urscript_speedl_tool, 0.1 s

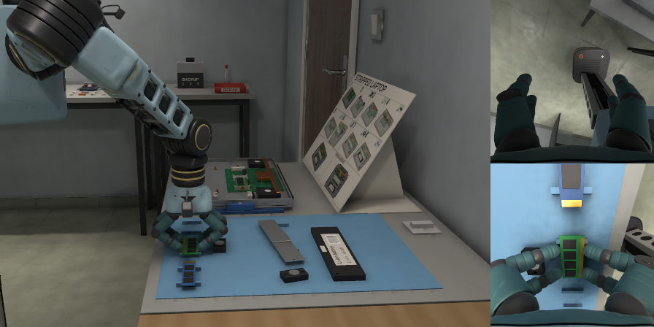R -100 427 882, 0 100 0, -100 0 -8, 27, tips 19 -22 109, 19 21 109, -19 21 108, -19 -22 109. L -409 120 1428, 0 100 0, 44 0 -90, 112, tips 19 66 131, 19 -66 131, -19 -66 131, -19 66 131. Base. Camera 427, 0 28 96, 100 0 0

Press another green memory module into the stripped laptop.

speedl(in_tool([0.000, 0.000, 0.000, 0.00, 0.00, 0.00]), a=5) # right
rq_move(204) # right
set_thumb([0.000, 0.000, 0.000]) # right
set_index([0.000, 0.000, 0.000]) # right
set_middle([0.000, 0.000, 0.000]) # right
set_ring([0.000, 0.000, 0.000]) # right
speedl(in_tool([0.000, 0.000, 0.000, 0.00, 0.00, 0.00]), a=5) # left
rq_move(0) # left
set_thumb([0.000, 0.000, 0.000]) # left
set_index([0.000, 0.000, 0.000]) # left
set_middle([0.000, 0.000, 0.000]) # left
set_ring([0.000, 0.000, 0.000]) # left
set_base([0.000, 0.000, 0.00])
